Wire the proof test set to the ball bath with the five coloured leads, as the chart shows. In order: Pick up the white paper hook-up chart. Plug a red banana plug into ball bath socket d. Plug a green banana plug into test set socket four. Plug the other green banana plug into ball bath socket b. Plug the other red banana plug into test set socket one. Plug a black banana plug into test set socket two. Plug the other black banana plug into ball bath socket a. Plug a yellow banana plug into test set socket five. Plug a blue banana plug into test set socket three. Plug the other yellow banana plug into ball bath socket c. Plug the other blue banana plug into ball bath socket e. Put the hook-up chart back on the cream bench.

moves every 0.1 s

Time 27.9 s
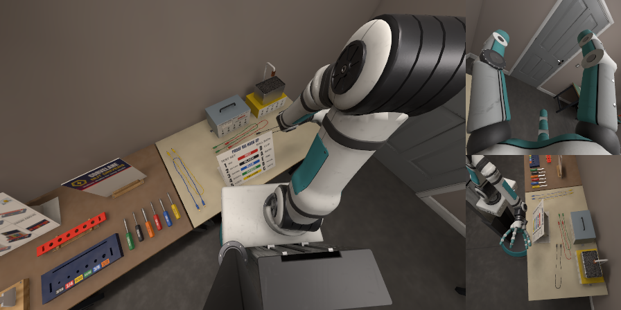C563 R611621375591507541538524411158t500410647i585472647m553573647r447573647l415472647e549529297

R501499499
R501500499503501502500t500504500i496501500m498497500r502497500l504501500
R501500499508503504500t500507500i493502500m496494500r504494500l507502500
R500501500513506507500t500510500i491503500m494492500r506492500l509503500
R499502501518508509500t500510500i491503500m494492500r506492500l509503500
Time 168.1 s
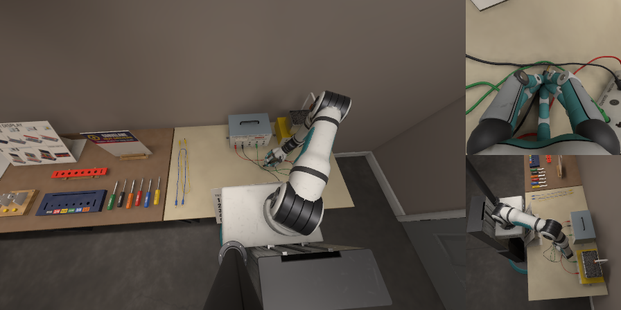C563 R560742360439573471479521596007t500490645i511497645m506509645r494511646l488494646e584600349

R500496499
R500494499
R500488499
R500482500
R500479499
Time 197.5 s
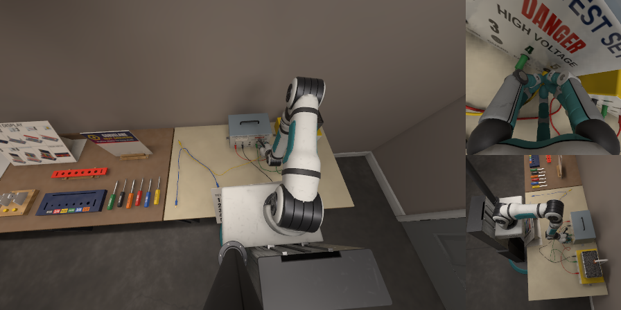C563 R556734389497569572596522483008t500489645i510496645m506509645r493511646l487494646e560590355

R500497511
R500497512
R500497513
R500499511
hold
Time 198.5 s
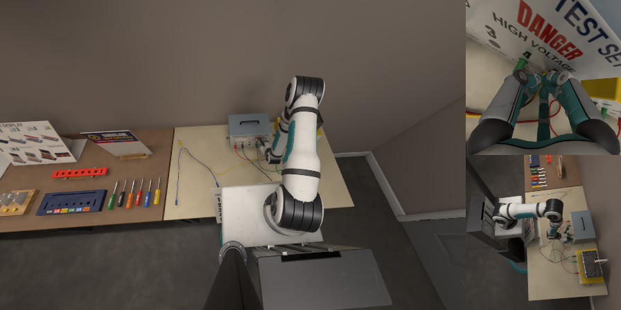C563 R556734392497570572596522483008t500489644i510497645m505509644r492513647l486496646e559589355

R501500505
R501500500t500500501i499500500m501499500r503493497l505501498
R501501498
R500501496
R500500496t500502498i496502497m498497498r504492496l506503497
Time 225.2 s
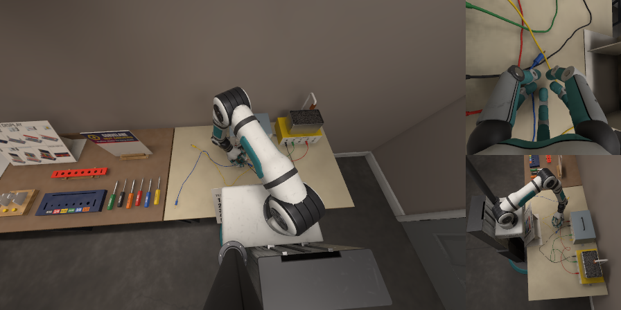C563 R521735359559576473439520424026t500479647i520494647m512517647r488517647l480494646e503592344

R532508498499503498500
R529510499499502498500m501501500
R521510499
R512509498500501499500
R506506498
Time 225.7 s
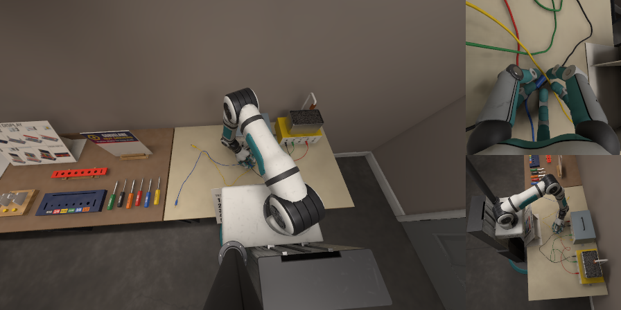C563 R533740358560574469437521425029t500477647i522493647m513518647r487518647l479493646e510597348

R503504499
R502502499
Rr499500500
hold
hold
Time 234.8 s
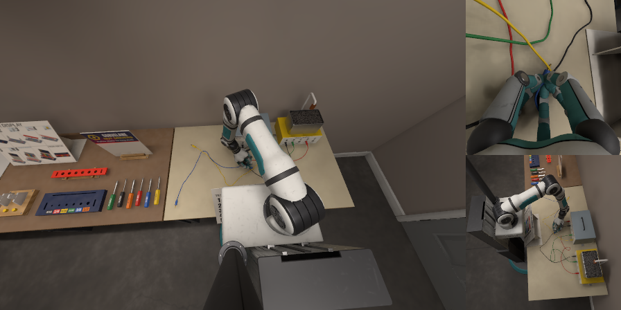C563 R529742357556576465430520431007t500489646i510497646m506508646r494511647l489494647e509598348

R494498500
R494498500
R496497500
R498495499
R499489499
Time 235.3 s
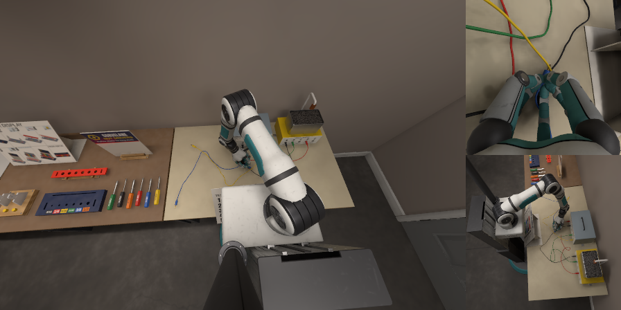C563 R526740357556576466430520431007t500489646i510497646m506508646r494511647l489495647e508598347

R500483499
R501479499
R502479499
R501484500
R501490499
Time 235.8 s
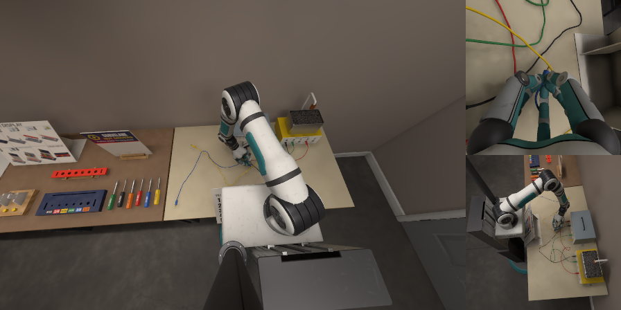C563 R526731357555576466430520431007t500489646i510497646m506508646r494511647l489495647e509589346

hold
hold
hold
R497499500500497500500
R493498501500494500500
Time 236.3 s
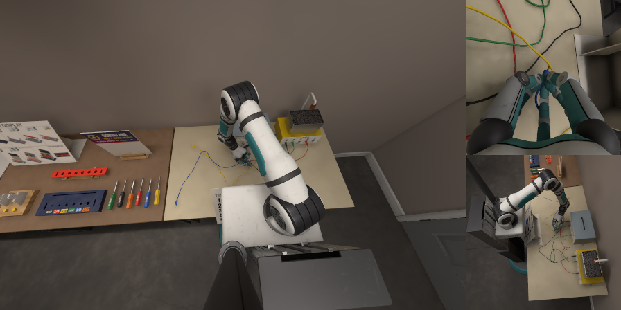C563 R525731357557576467432520429007t500489646i510497646m506508646r494511647l489495647e508588345

R490498501500492500500
R489498501500491500500
R490498501500492500500
R493498501500494500500
R497498500
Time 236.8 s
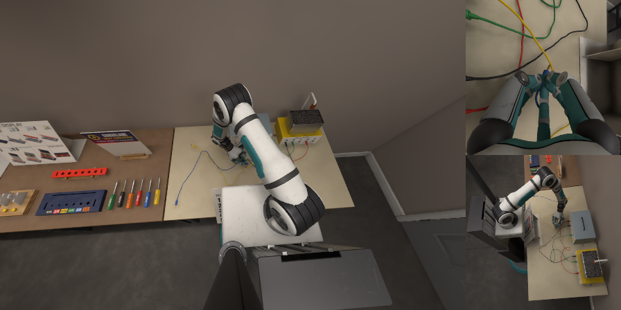C563 R520730359561575475443520420007t500489646i510497646m506508646r494511647l489495647e503588342

hold
hold
hold
hold
R501494500500494500500
R502489501500488500500
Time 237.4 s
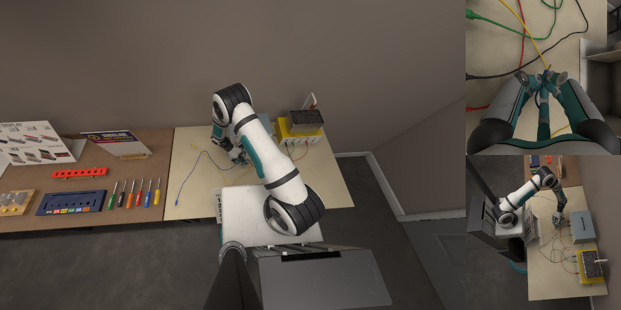C563 R520729359562575477446520418007t500489646i510497646m506508646r494511647l489495647e502587341

R503488501501483500500
R505490503501478500500
R507493505500473499500
R508495506500470499500
R509498506500468499500
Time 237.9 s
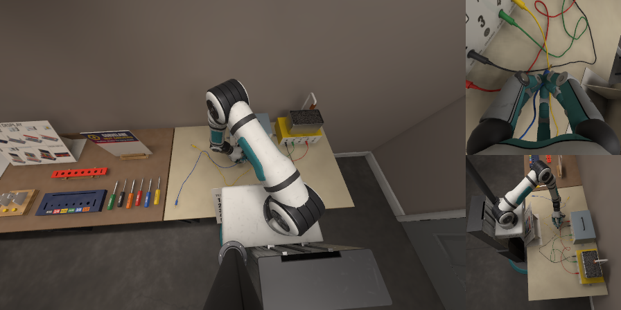C563 R523725362566575506487520403007t500489646i510497646m506508646r494511647l489495647e499580336

R509499506501468499500
R510501505501469499500
R510502504501469499500
R509503505501471500500
R509503505501472500500
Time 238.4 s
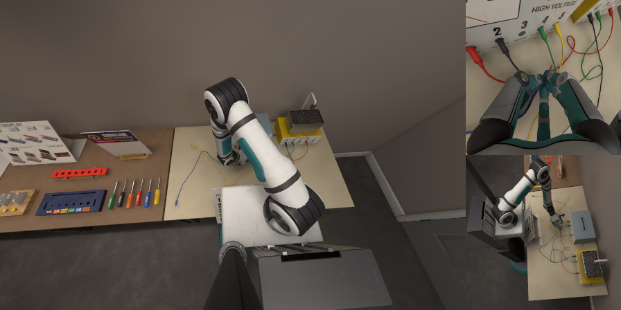C563 R527725367554574540539520410007t500489646i510497646m506508646r494511647l489495647e499578335

R509504505501472500500
R509505506501472500500
R510506507501472500500
R510507508501472500500
R509508510501473500500
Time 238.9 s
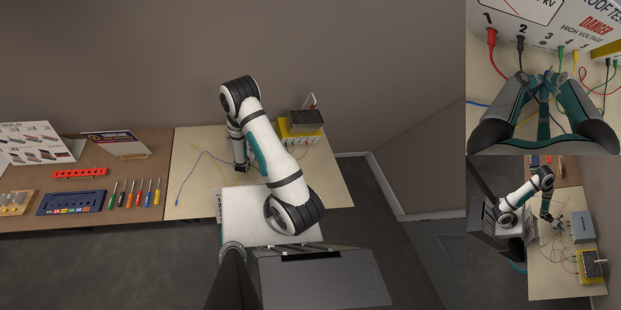C563 R531729372524573564582520446007t500489646i510497646m506508646r494511647l489495647e510582344

R508509512501474500500
R507508513502478501500
R505507514502482501500
R503505513501487500500
R503503512501491500500
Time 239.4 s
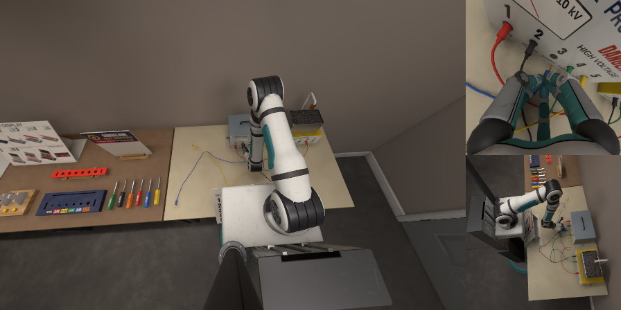C563 R532734379498572569596521481007t500489646i510497646m506508646r494511647l489494647e529588353

R502501508500494501500
R502500504
R502499502500499500500
hold
hold
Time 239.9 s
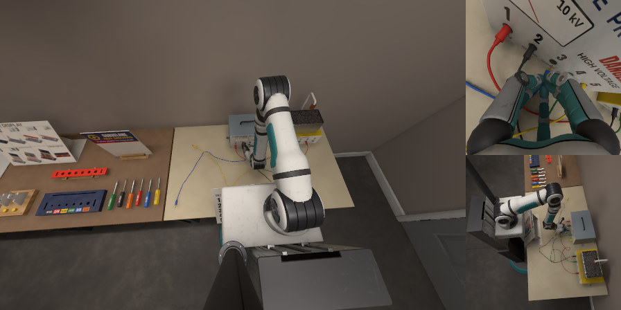C563 R532734381494572569597521486007t500489646i510497646m506508646r494511647l489494647e533588354

hold
R501499501500498500500
R501499503500497500500
R501498503499497500500
R501498503499498500500
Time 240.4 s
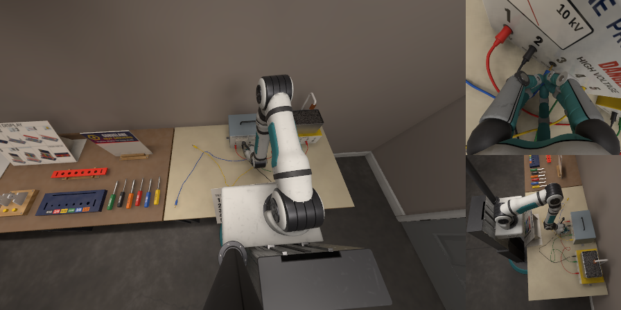C563 R532734383492573568597521490007t500489646i510497646m506508646r494511647l489495647e535588354

R501499503
R501500502
R501501501
R501502501
R501500501
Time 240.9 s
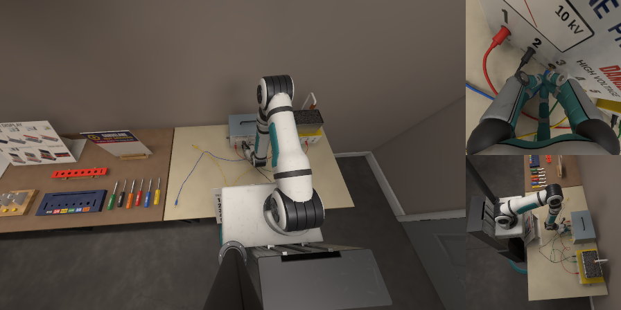C563 R532735384491573568597521490007t500489646i510497646m506508646r494511647l489494647e536588354

R501498502
hold
hold
hold
R500498503
R500498506500499500500
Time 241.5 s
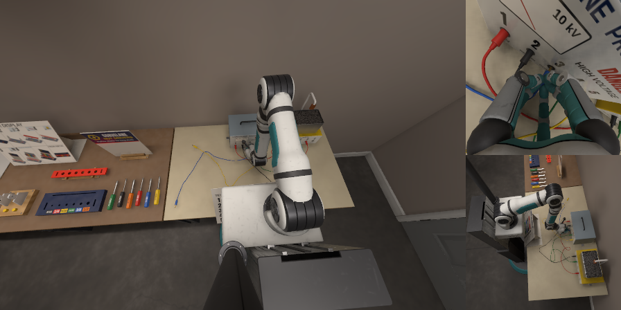C563 R532734385491573567597521490007t500489646i510497646m506508646r493511647l489495647e536587354

R500497508
R501497509
R500497511
R500498511
R500498513
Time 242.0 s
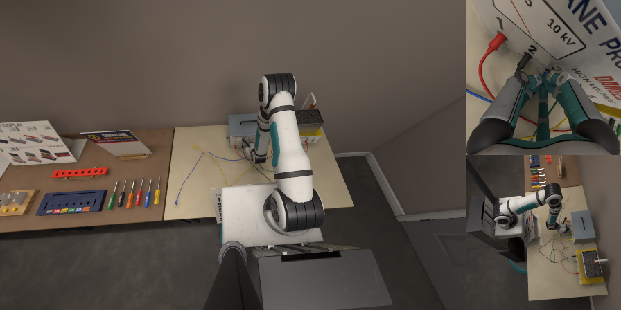C563 R532734388491575566597520490007t500490646i510497646m505508645r491511647l487495647e537586354

R500497515t500501499i497501498m499497498r504495497l506502497
R500498516m500497499
R500498516m500497499
R499499515l509503496
hold
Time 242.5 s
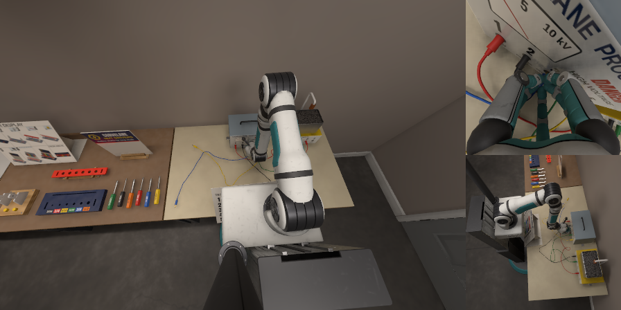C562 R532733389491575565597520490009t500489645i510497646m504508645r488513648l483495648e537585354

R499500514i497501498
R499501514
hold
R499501513
R500501509
R500501505
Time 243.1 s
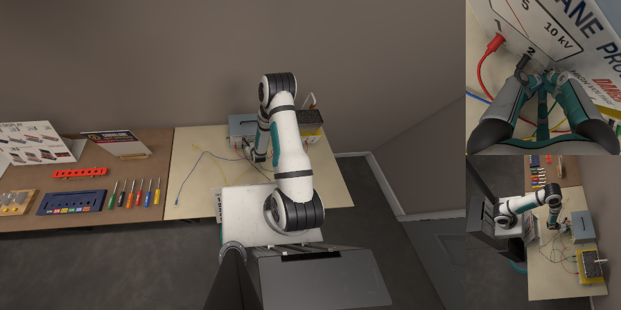C562 R532733389491575566597520490008t500489645i511497646m504508645r489512647l485495648e537585354

R500502502
R500501501
R501500501
hold
Rm499498499
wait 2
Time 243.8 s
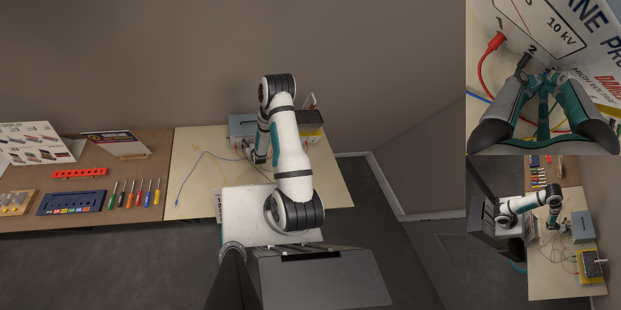C563 R532734387491574567597521491007t500489645i511497646m504508645r492512647l488494647e537586354

R500498505
R500497508
R500496511
R500496513
R499497515
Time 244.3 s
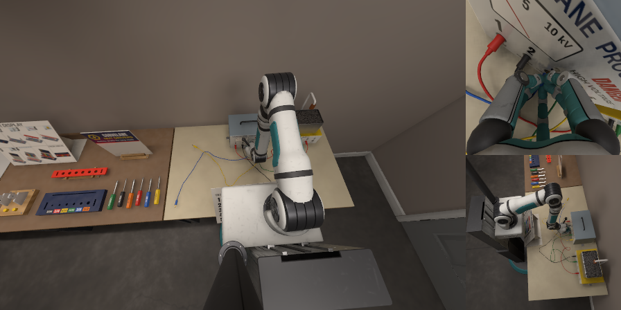C563 R532733389491575566597520490008t500489645i511497646m504508645r489512648l485495648e537585354

R499498516
hold
hold
R500500514
hold
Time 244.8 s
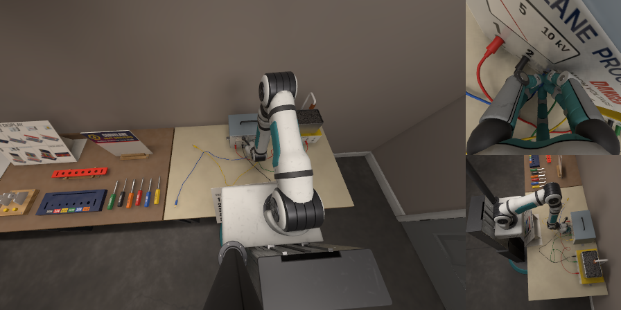C562 R532733390491575565597520490009t500489645i511497646m503508645r488513648l483495649e537584354

R499501513
hold
R500501511m501498499
R500501511
hold
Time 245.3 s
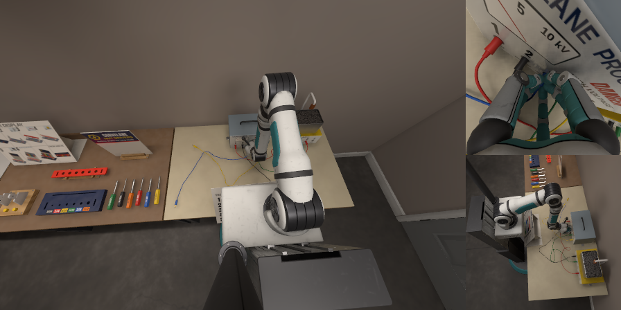C562 R532733390491575566597520490008t500489645i511497646m503508645r490513647l485495648e537585354

R500501510
R500502510
R500502509
R500501505
R500501500
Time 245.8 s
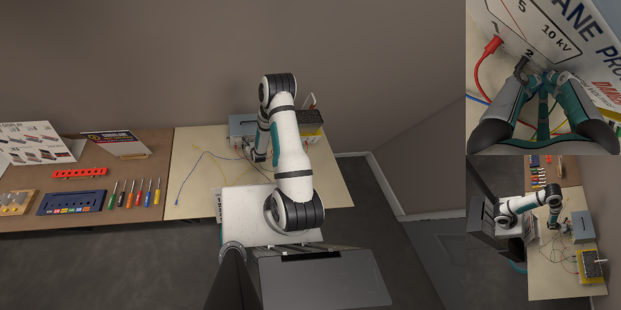C563 R532734389491574567597520491007t500489645i511497646m504508645r491512647l487494647e537586354

R501501498
R501500496
hold
hold
Rt500503499i495502497m498496498r504493496l507504496
Rt500500501i499500501m501501502r499499500l500502500
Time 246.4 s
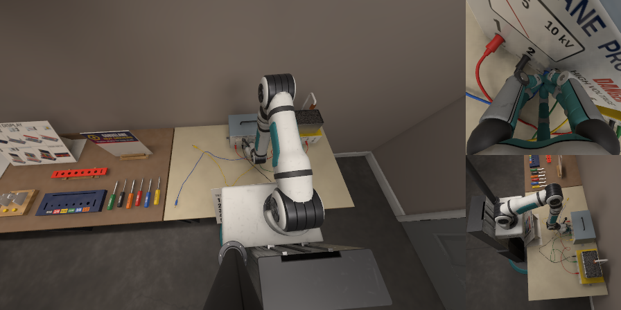C563 R532734388491573568597521491007t500489646i512496647m505508646r493512647l488495647e537587354

Rt500501499i497501498m499498499r502495497l505503497
Rt500504498i493502496m497495497r504492495l509504495
Rt500497501i501499500m503503501r499499500l499501500
Rt500493501i505498501m505507501r497502500l495500500
Rt500490501i508497501m507509501r495505500l492499500
Rr494506500l492499499
Rr494505500l493499500
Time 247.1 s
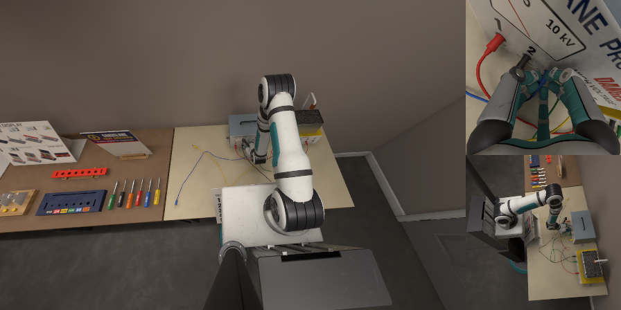C563 R532734388491573567597521491022t500481647i517494647m511515646r489515646l483494646e537587354

Rr498502500l497500500
R501498498
R500491494500499500500r501499500l501500500
R498483490500497500500
R489477486501495500500
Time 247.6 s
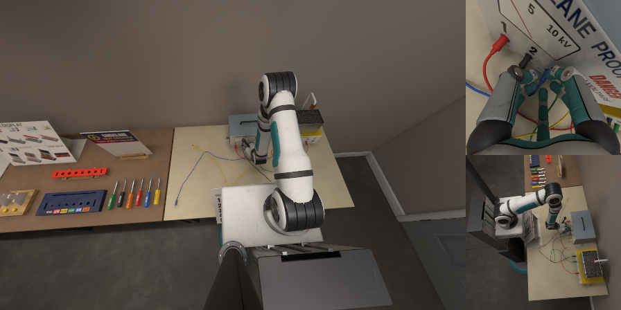C563 R531730385489573567598521493025t500479647i519493647m512516646r487517646l480493646e537583352

R478475483501492500500
R463481486500489501500
R452489492500486501500
R446496496500485500500
R446499499501485500500
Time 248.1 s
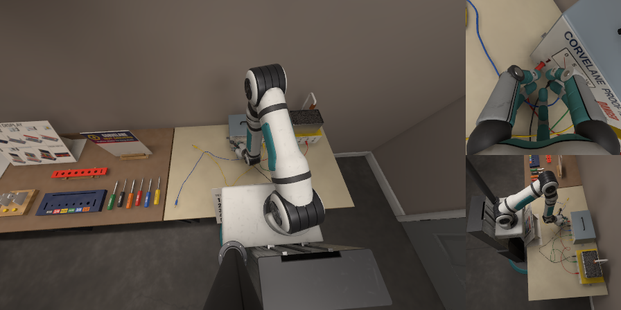C563 R509722380475573564597521514025t500479647i519493647m512516646r488517646l480493646e523575346

R446501501501485501500
R447502502500485501500
R447502503500485501500
R447503504500485501500
R447504505500485501500
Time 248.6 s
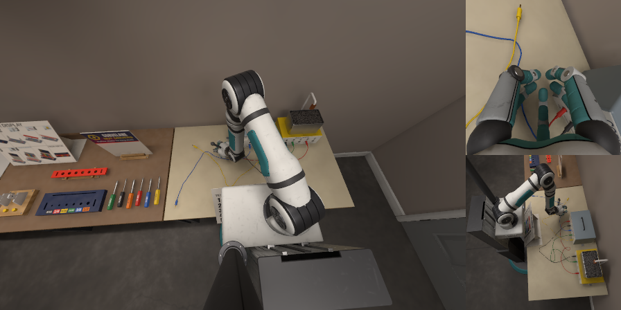C563 R478724381458572555589521541025t500479647i519493647m512516646r488517646l480493646e508577341

R448505506500484501500
R452506507500485501500
R458508507500487500500
R465511507500489500500
R474512506500492501500
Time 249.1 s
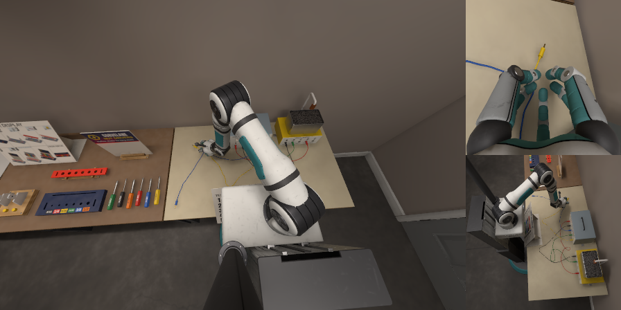C563 R453729385445572542576521562025t500479647i519493647m512516646r488517646l480493646e500585339

R483512505500494501500
R490510504500496500500
R495506502500498500500
R498502501
R500500500
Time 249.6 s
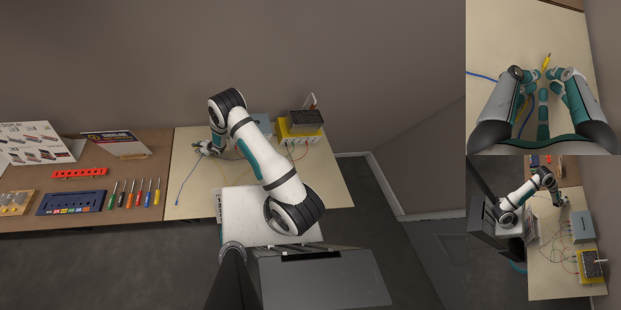C563 R446734387442572538571521567025t500479647i519493647m512516646r488517646l480493646e499591340

hold
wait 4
R502498499
hold
hold
hold
